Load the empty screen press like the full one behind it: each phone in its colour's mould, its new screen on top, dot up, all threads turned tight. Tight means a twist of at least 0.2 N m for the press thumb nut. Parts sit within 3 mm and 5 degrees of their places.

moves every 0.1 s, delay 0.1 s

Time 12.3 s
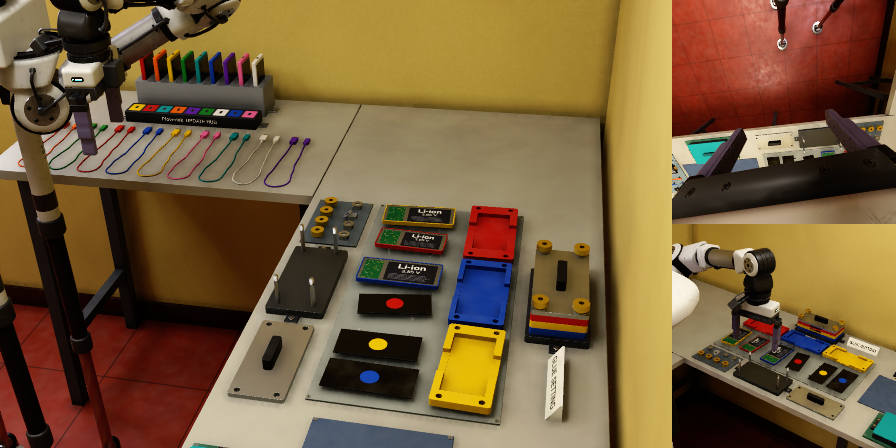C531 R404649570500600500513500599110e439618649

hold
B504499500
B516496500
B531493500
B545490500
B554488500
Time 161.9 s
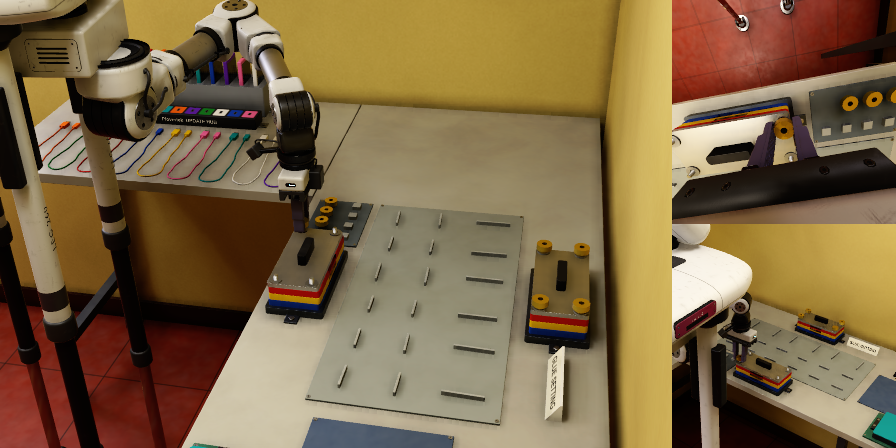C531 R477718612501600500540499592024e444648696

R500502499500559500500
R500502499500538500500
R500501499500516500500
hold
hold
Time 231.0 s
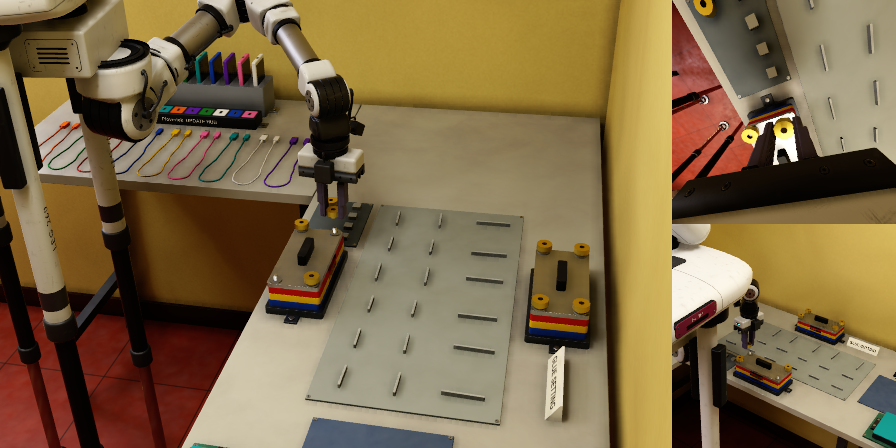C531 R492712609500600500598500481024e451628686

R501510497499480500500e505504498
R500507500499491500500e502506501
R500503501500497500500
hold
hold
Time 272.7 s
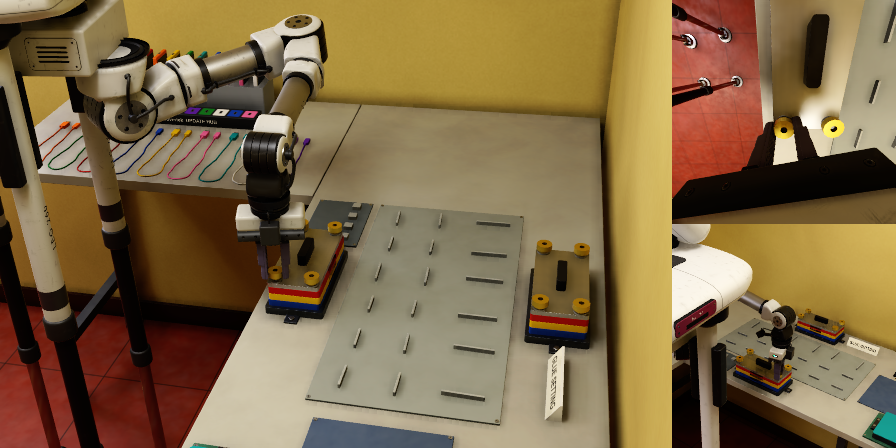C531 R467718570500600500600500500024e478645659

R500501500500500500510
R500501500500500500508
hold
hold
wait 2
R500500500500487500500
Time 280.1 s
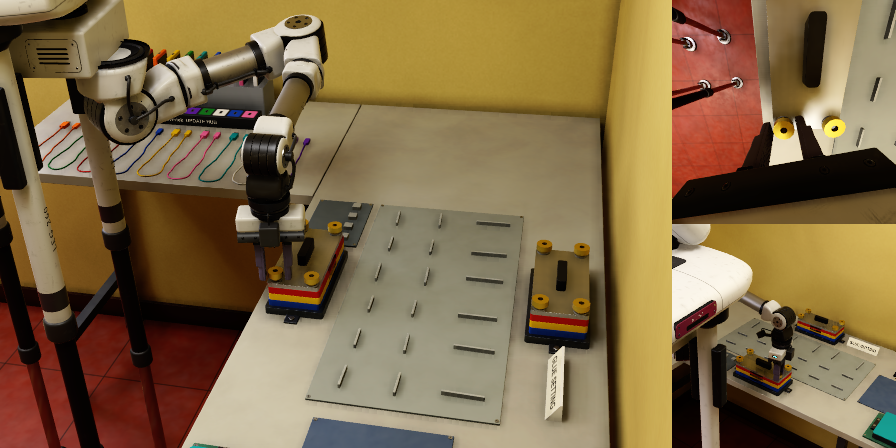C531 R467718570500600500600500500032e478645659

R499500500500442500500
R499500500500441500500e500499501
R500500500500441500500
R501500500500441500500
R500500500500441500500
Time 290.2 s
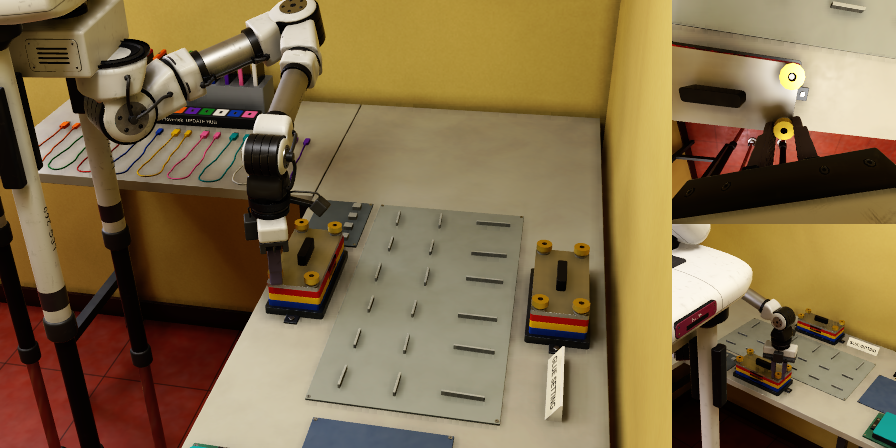C531 R467719570500600500492500400024e477637658

R500500500500559499500
R500500500500559500500
R500500500500559500500
R500500500500559500500
R500500500500559500500
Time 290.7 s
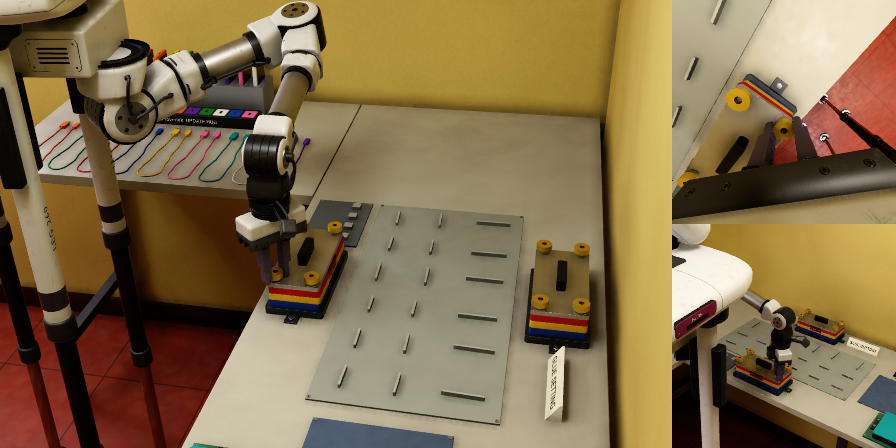C531 R467719571500600500409500458024e478639658

R500500500500559500500
R500500500500559500500
R500500500499559500500
R500500500499560500500
R500500500500560500500
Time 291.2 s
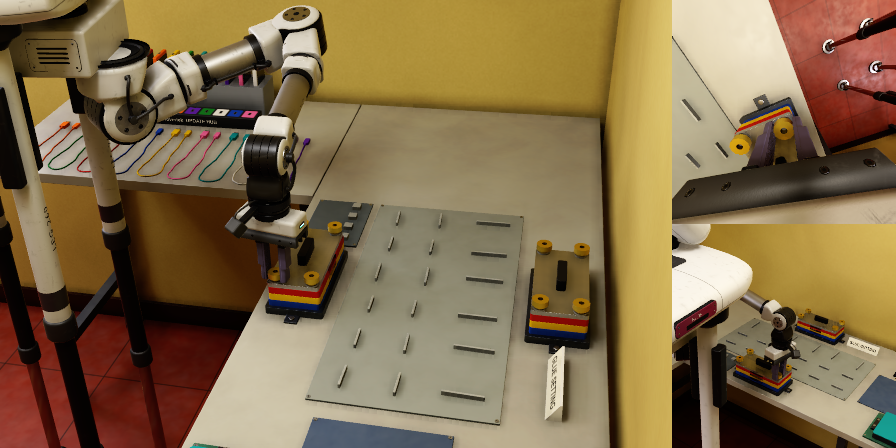C531 R467719571500600500419500558024e478641659

R499500500500559499500
R499500500500559499500
R499500500500559500500
R499500500500559500500
R499500500500559500500e501508501
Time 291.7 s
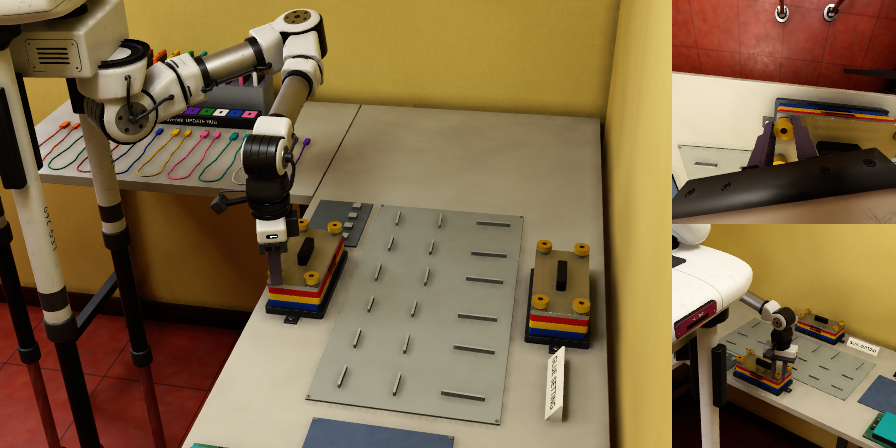C531 R467719571501600500511500599024e478643659

R499500500500559500500
R499500500500559500500
R499500500500559500500
R500500500500560500500
R500500500500556500510
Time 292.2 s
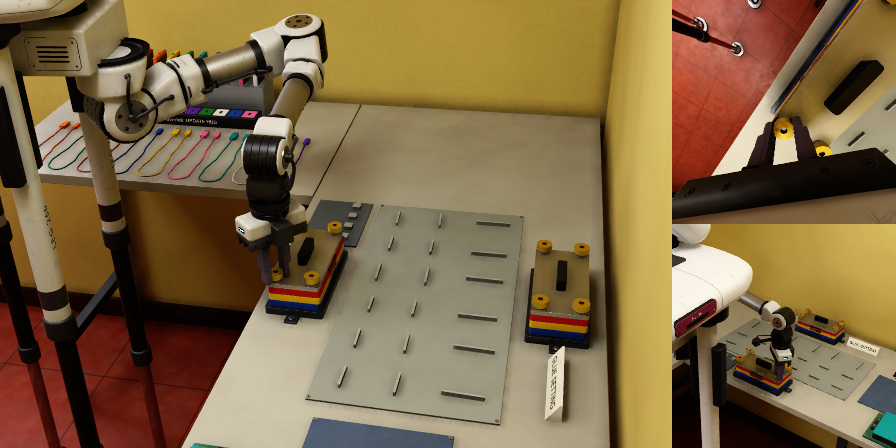C531 R467719570500600500592500539024e478645659

R500500500500536500508
hold
hold
hold
R500500500500500500500
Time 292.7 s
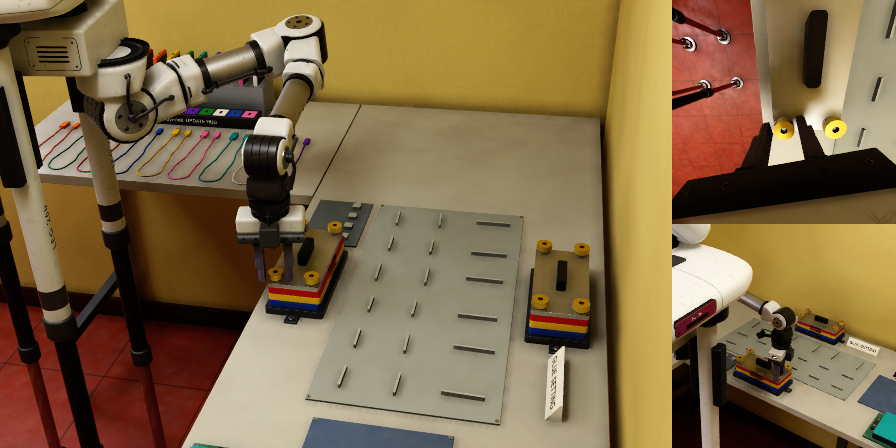C531 R467719570500600500600500498032e478645659

hold
hold
R500499500500476500500
R500499500500451500500
R500500500500440500500
R500501500500439500500e500500500
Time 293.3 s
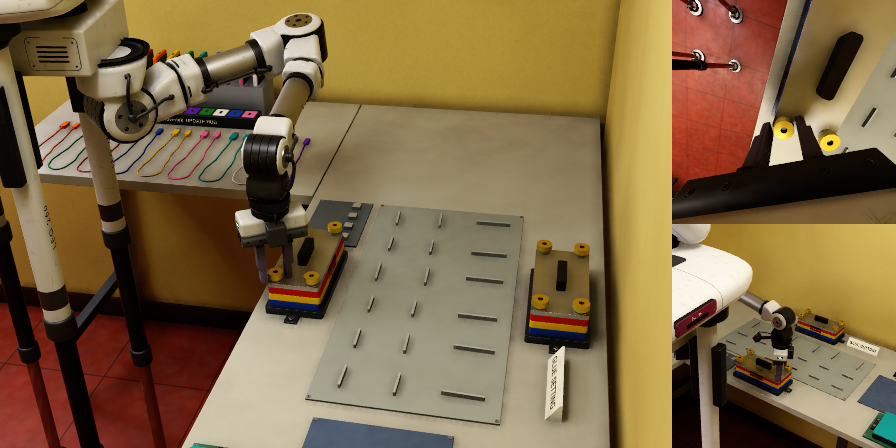C531 R467719570500600500587500550032e478644659

R500500500500439500500
R500500500500439500500
R500500500500439500500
R499500500500439501500
R500500500500439501500
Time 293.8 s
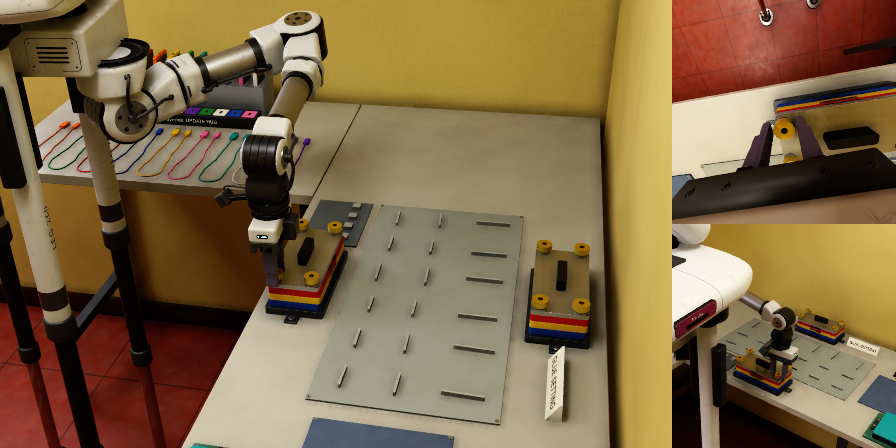C531 R467719570500600500496500600032e478643659

R500500500500439500500
R500500500500439500500e500500500
R500500500500439500500
R500500500500439500500
R500500500500439500500
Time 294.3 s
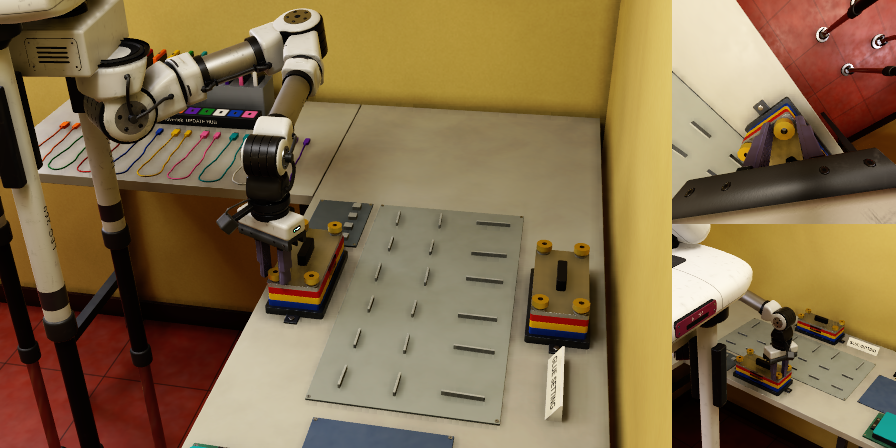C531 R467719570500600500409500542032e478641658

R499500500500439500500
R500500500500439500500
R500500500500439500500
R500500500500443500468
R500500500500464500500
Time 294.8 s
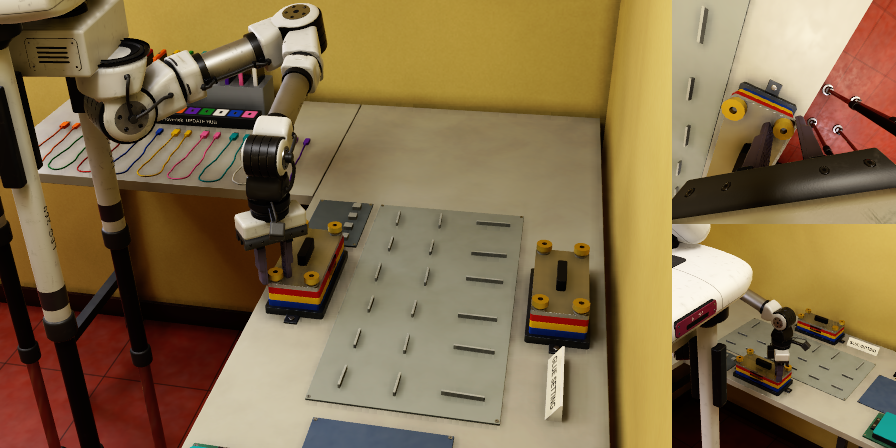C531 R467719570500600500420500441032e478639658

R500500500500486500500
hold
hold
hold
R500500500499504500500
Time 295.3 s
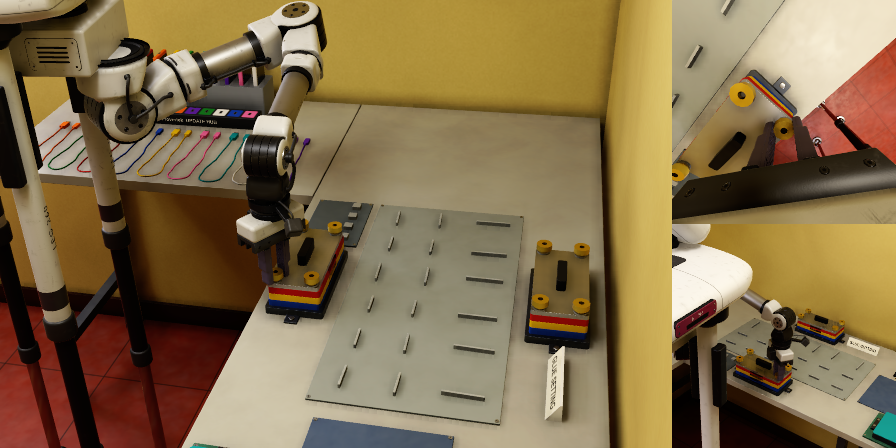C531 R467719571500600500428500431024e478638658

R500500500499522500500
R500500500500542500500
R500500500500553500500
R500500500500555500500
R500500500500556500500
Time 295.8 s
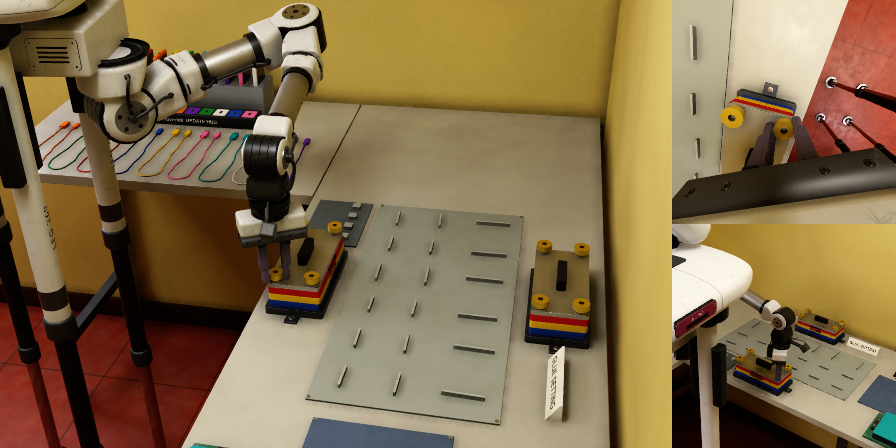C531 R467719571500600500400500493024e478640658

R500500500500556500500e501508501
R500500500500556500500
R500500500500555500500
R499500500500555500500
R499500500500556500500
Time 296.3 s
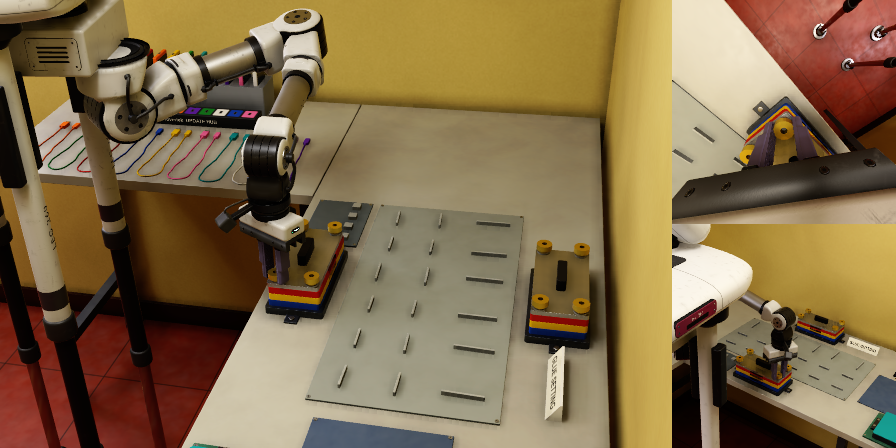C531 R467719571500600500440500580024e478642659

R499500500500556500500
R500500500500556500500
R500500500500556500500
R500500500499556500500
R499500500499555500500
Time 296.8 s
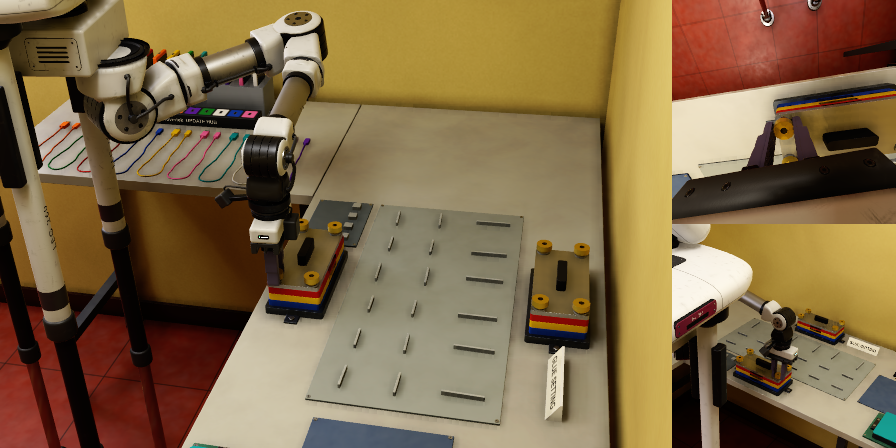C531 R467719571500600500535500594024e478643659

R499500500500555500500
R499500500500556500500
R500500500500553500500
R500500500500534500500
R500500500500514500500
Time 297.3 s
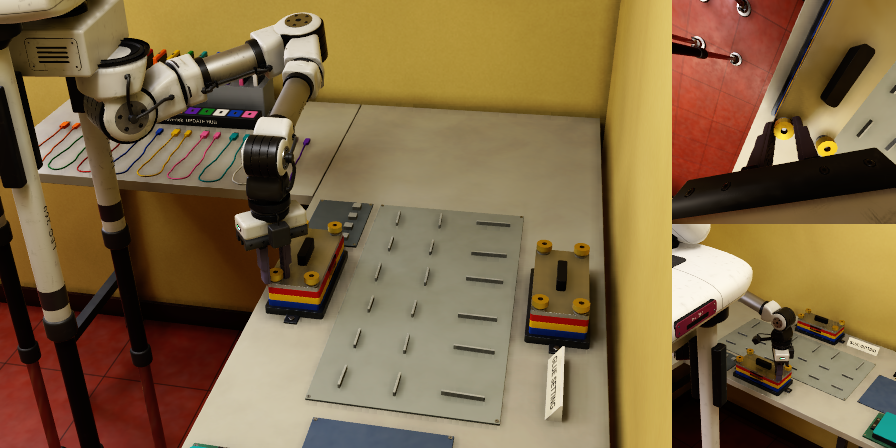C531 R467719571500600500594500534026e478644659

hold
hold
R500500500500501500515
hold
hold
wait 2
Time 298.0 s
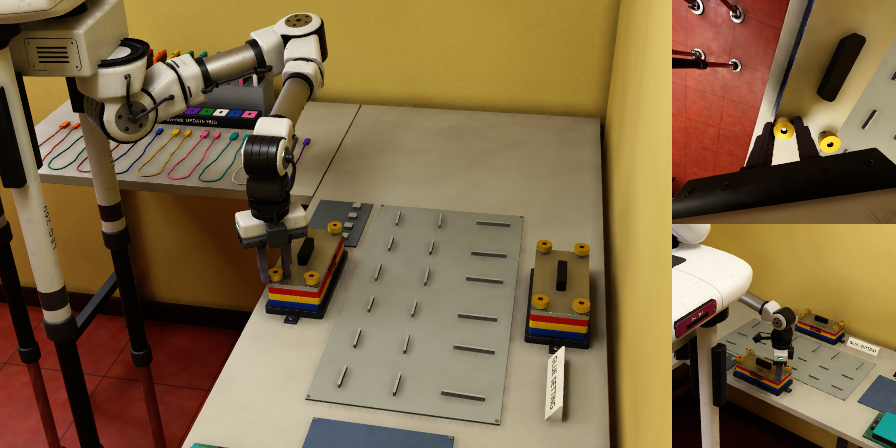C531 R467719571500600500595500531041e478644659

hold
R500499500
R500494500
R500488500
R500476500e497493503
R500466500e495487504
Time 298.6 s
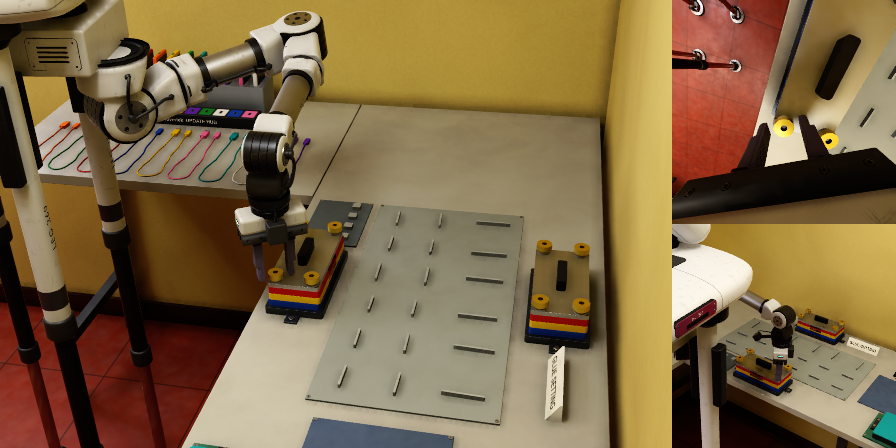C531 R467716571500600500595500531041e478642660

R500461500
R500462500
R500471500
R500482500
R500491500
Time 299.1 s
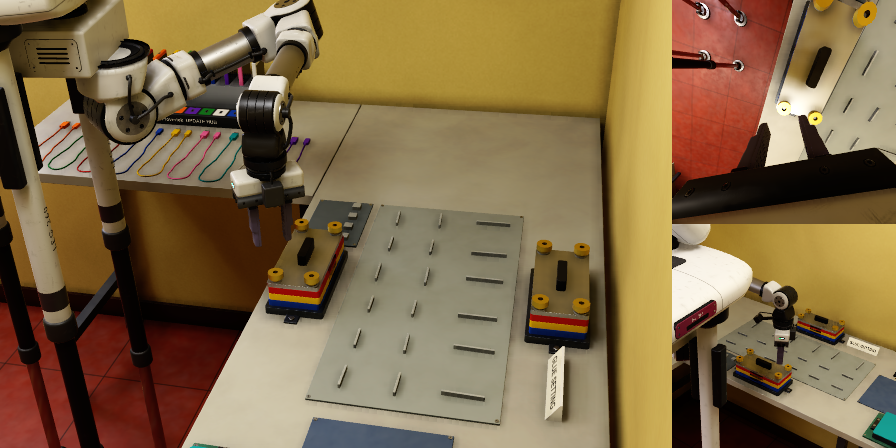C531 R467698570500600500595500531041e475635661

hold
hold
hold
hold
hold
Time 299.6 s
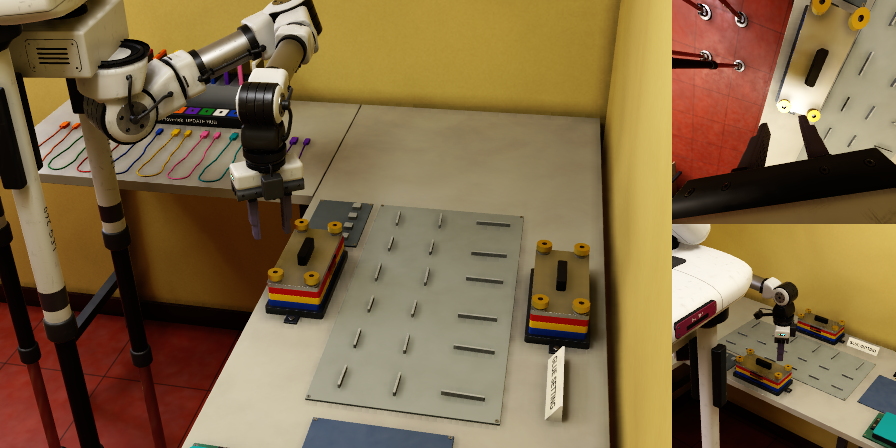C531 R467696571500600500595500531041e475635661

hold
hold
hold
hold
hold
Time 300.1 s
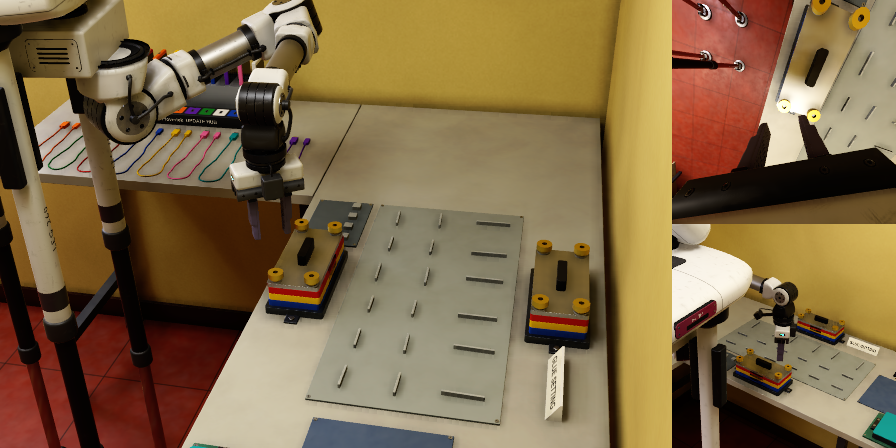C531 R467697571500600500595500531041e475635661

done
